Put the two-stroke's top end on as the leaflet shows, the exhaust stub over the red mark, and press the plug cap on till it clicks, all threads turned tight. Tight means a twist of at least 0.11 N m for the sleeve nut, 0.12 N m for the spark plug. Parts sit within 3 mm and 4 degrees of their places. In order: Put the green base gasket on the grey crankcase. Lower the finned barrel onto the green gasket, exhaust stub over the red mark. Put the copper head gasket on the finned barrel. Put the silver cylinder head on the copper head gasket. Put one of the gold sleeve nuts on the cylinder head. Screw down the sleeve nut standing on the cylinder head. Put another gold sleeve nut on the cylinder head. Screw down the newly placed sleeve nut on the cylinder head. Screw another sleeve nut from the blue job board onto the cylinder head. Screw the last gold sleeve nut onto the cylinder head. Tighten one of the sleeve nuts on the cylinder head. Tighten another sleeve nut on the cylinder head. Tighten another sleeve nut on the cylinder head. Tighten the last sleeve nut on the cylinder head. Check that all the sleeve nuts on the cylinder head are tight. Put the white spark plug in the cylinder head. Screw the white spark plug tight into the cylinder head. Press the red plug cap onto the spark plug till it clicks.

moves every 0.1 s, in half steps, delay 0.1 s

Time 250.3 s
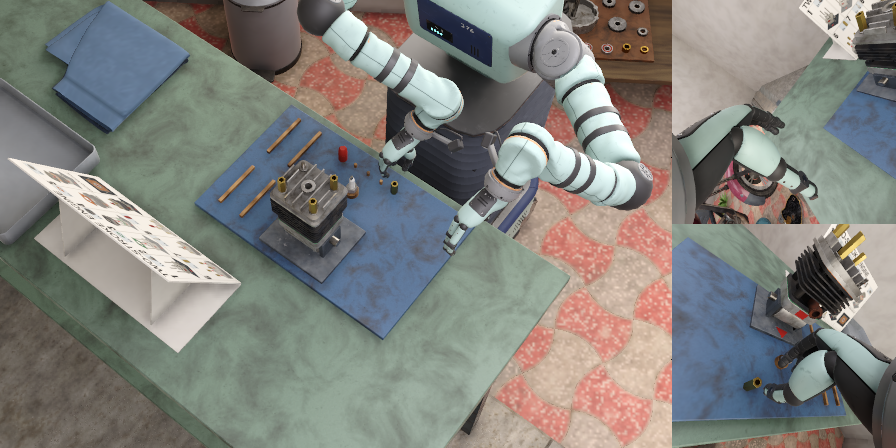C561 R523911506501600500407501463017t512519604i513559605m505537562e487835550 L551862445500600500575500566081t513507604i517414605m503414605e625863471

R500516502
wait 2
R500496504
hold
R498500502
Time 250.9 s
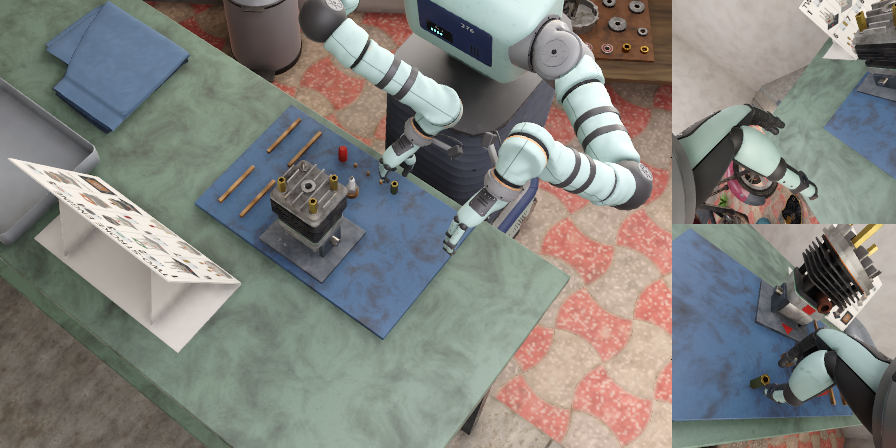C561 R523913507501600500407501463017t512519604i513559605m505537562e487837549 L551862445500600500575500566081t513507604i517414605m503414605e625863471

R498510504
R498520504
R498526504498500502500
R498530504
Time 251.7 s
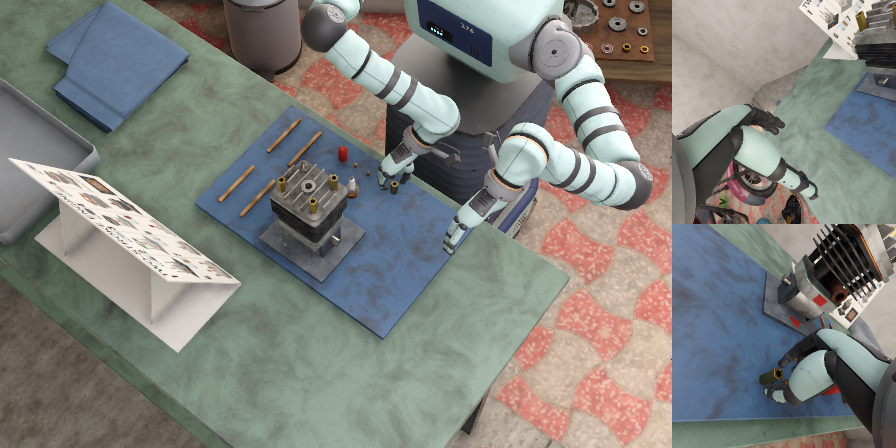C561 R522922507500600500407500463017t512519604i513559605m505537562e488842547 L550862445500600500575500566081t513507604i517414605m503414605e625863471

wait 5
R500496502
hold
hold
Rt500501500i500499500
Rt500505500i500495500
hold
Ri500495500
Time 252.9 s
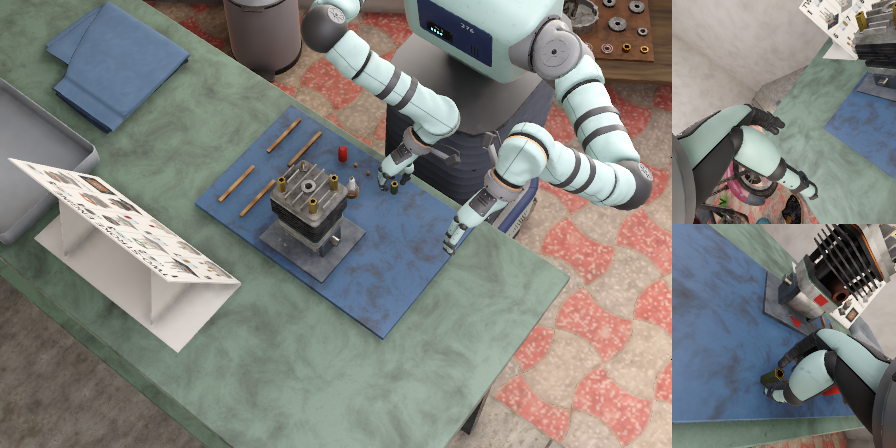C561 R522922507500600500407500463015t513520604i513558605m505537562e488842547 L551862445500600500575500566081t513507604i517414605m503414605e625863471

Rt500503500i500495500
Rt500503500i500495500
Rt500503500i500495500
Rt500503500i500495500
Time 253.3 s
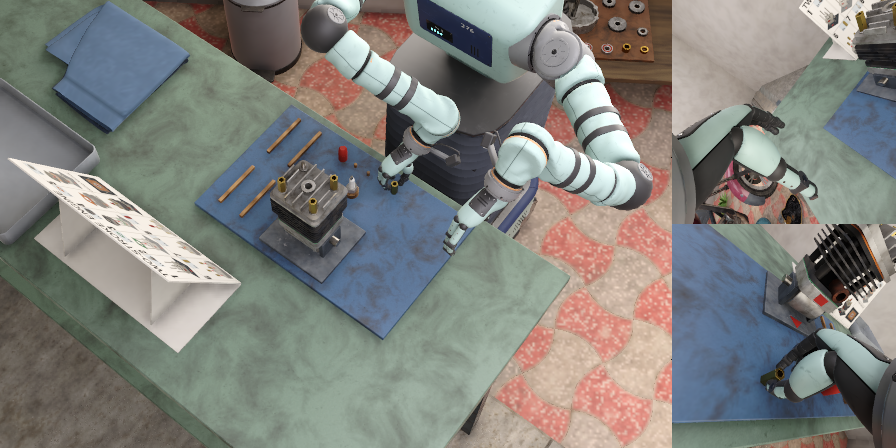C561 R522922507500600500407500463006t513525604i513551605m505537562e488842547 L551862445500600500575500566081t513507604i517414605m503414605e625863471

Rt500504500
Rt500502500i500497499
Rt500506498i501493497m500500498
Rt501510497i502489496m500500497
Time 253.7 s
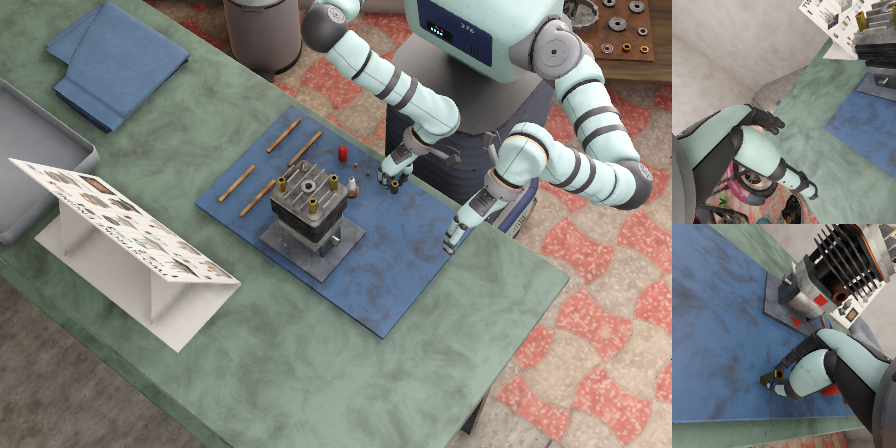C561 R522922507500600500407500463004t513526605i513550606m505537562e488842547 L551862445500600500575500566081t513507604i517414605m503414605e625863471

hold
Rt501511497m500500497
hold
Rm500500497
hold
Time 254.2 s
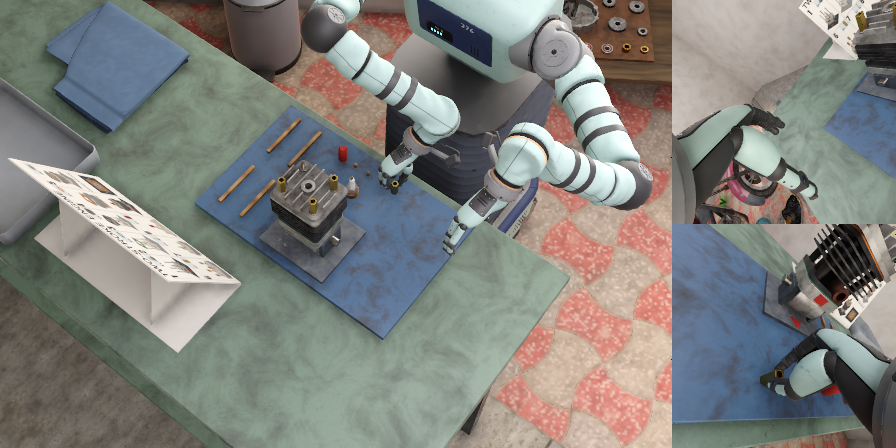C561 R522922507500600500407500463003t513527604i514548605m505537558e488842547 L551862445500600500575500566081t513507604i517414605m503414605e625863471

hold
R500486502i502489496m500500498e494502502
R498470502
R496452504
R496432504m500500498
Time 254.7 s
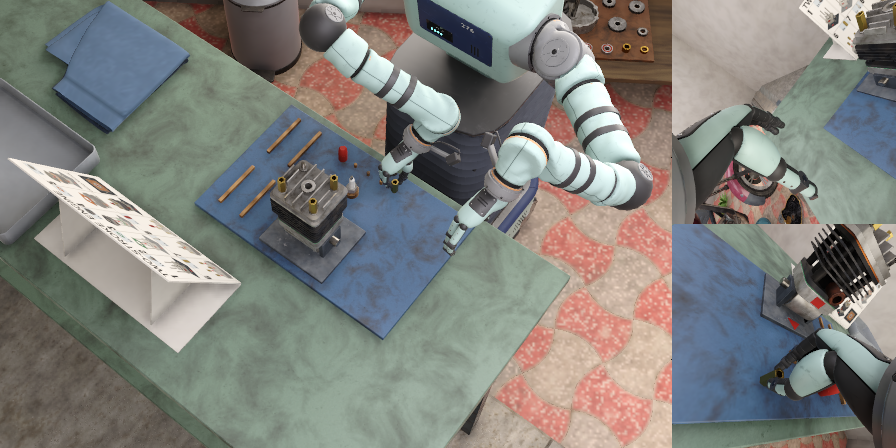C561 R522919506500600500407500463003t512527604i514548605m505537555e487841548 L551862445500600500575500566081t513507604i517414605m503414605e625863471

R490416502
R484404502
R480398502t502511496i501490496m500501499
R480398502e488448536
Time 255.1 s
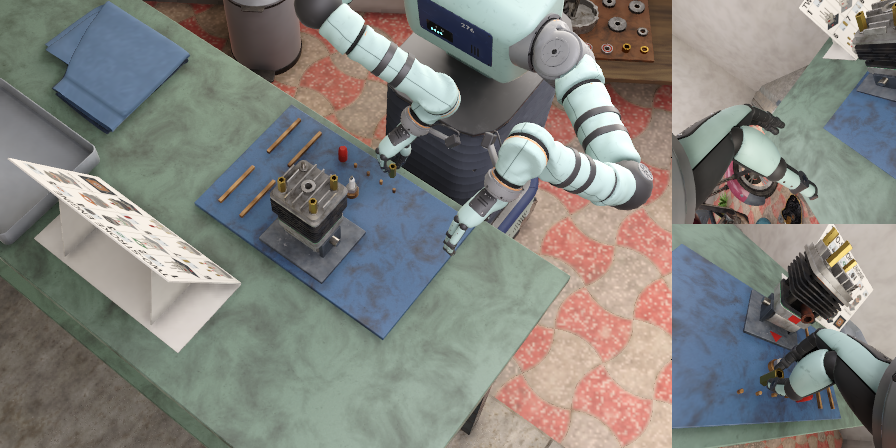C561 R520901506500600499407500463003t512527604i514548605m505537554e485829553 L551862445500600500575500566081t513507604i517414605m503414605e625863471

R480400500
R480400500
R476398500
R468402498
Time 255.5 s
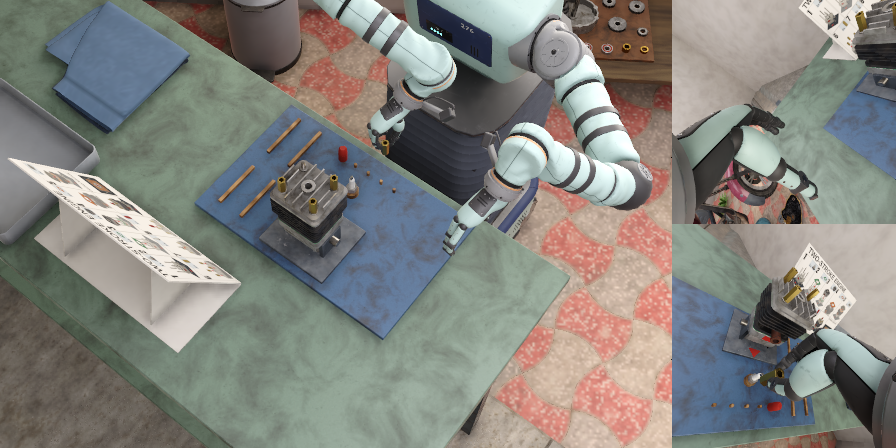C561 R515876506500600499407500463003t513527604i513549605m505538553e483813565 L550862445500600501575500566081t513507604i517414605m503414605e625863471

R452416490
R434434480
R418458474502500500500
R408482469
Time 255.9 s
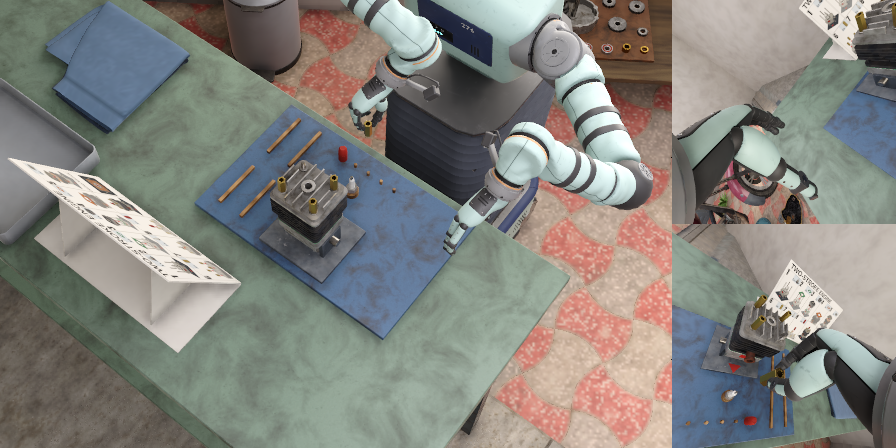C561 R505861503500600500407500463003t513527604i513549605m505538553e481808571 L551862445500600500575500566081t513507604i517414605m503414605e625863471

R408496467e466526500
R410502468
R422510472
R442520480
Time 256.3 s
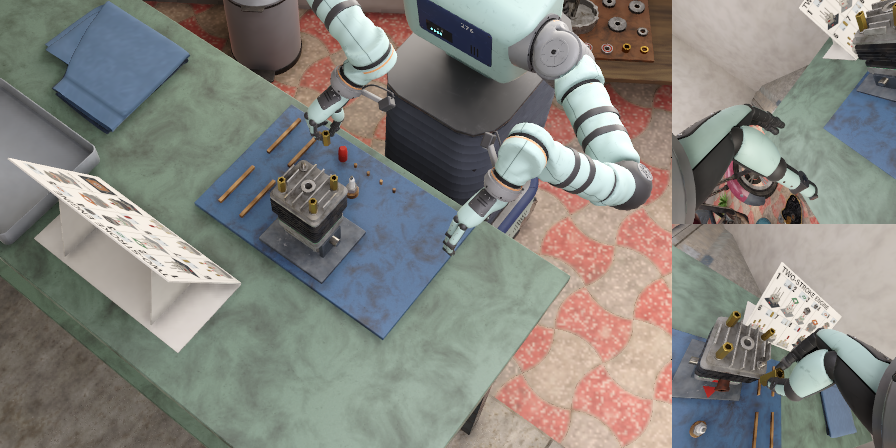C561 R485859495501600501407501463003t513527604i513549605m505538553e474812572 L550862445500600500575500566081t513507604i517414605m503414605e625863471

R466524490
R486524498
R498514502
R500504504
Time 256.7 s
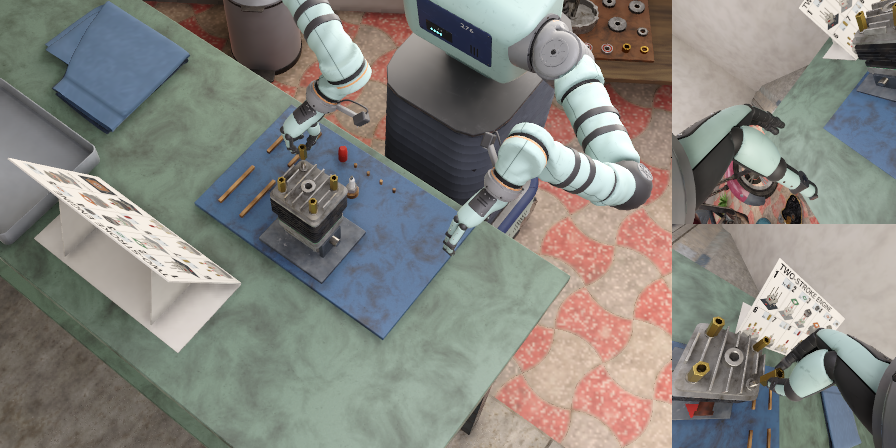C561 R476865492500600501407500463003t513527604i513549605m505538553e470817571 L550862445500600500575500566081t513507604i517414605m503414605e625863471

hold
hold
hold
R500500504498500500500
R502504502
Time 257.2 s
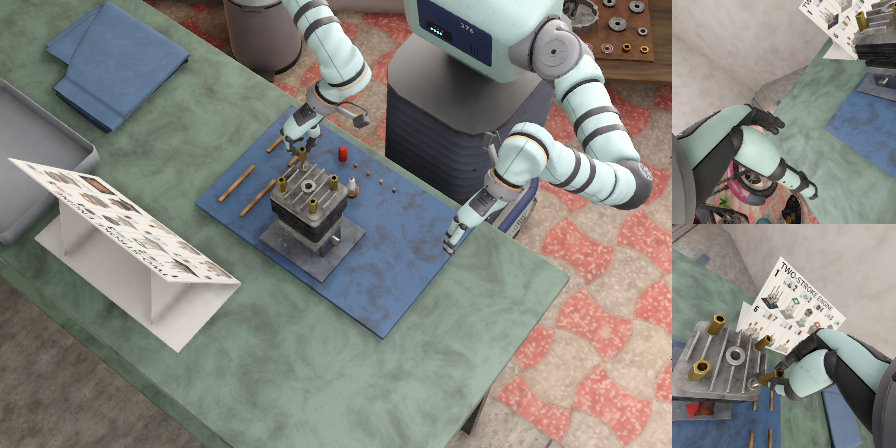C561 R476866492500600500407500463003t513527604i513549605m505538553e470817571 L550862445500600500575500566081t513507604i517414605m503414605e625863471

R502506502498500502500
R502508504
R500508504
R498508504
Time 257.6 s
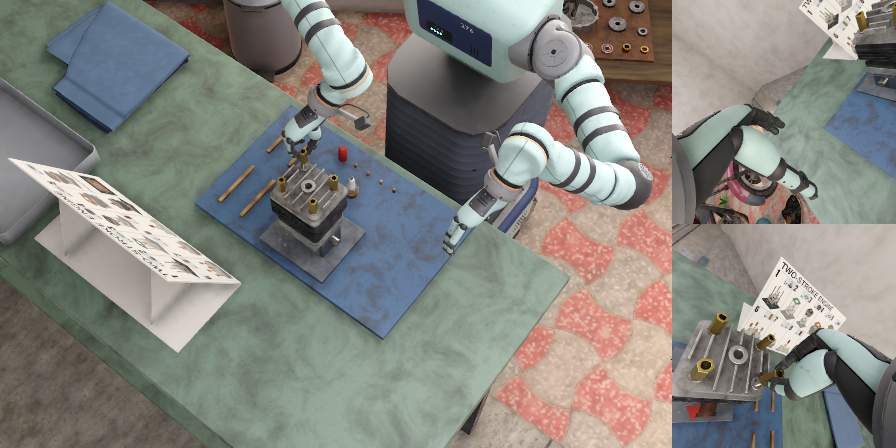C561 R476868492499600499407499463003t513527604i513549605m505538553e470818571 L551862445500600500575500566081t513507604i517414605m503414605e625863471

R500508504
R500508504
R500508502t500507498i501492497
R500508502
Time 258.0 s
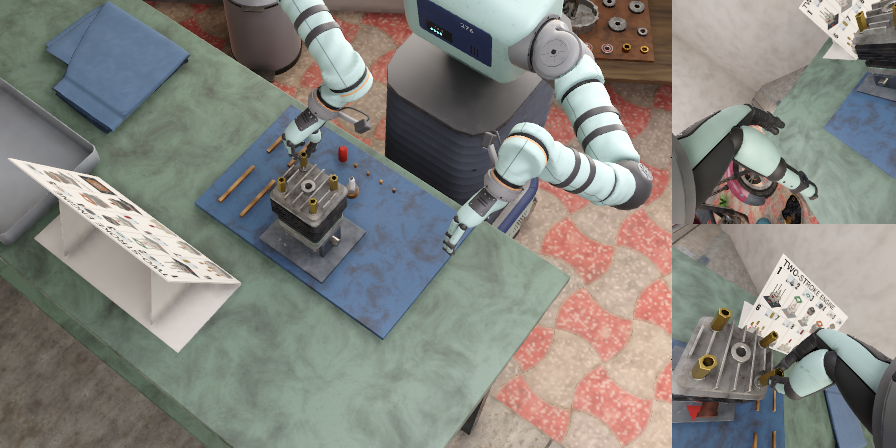C561 R476870492499600499407499463000t513530603i514545604m505538553e469819570 L550862445500600500575500566081t513507604i517414605m503414605e625863471

R500504504
hold
hold
Ri501493498m500500501
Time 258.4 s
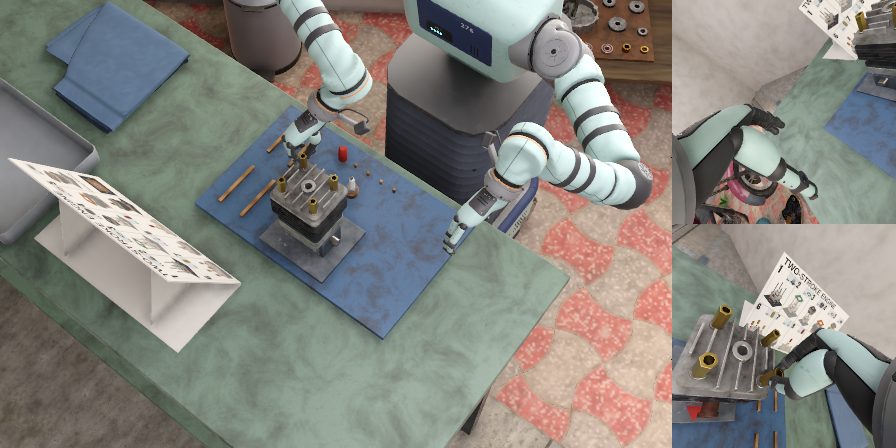C561 R476871492499600499407499463001t513529603i514547605m505538553e469819570 L551862445500600500575500566081t513507604i517414605m503414605e625863471

Rt500499499i500501499
Rt500496500i501504500m500500502
Rt497497500i503502500m500500502
Rt494500500i506499500m500500502
Rt491503500i508496500m500500502
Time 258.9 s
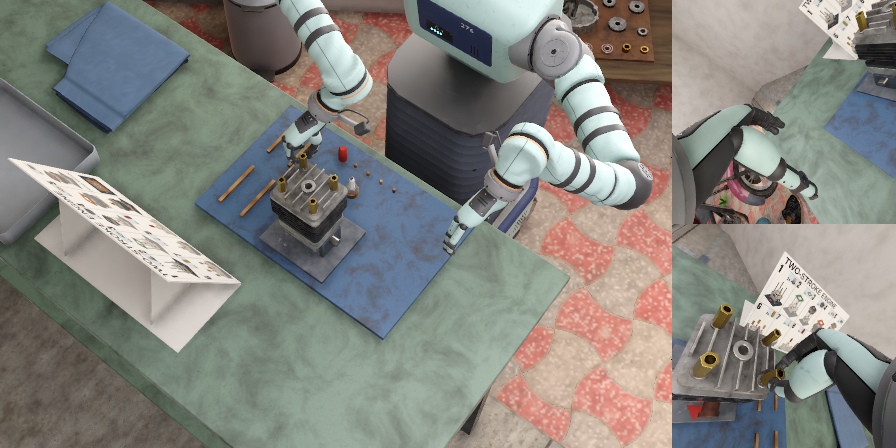C561 R476871492499600499407499463006t512525603i515551605m505538555e469819570 L550862445500600500575500566081t513507604i517414605m503414605e625863471

Rt492505500i507495500
Rt497506500i502494499m500500502
Rt504508499i498492498
Rt508510498i495490497
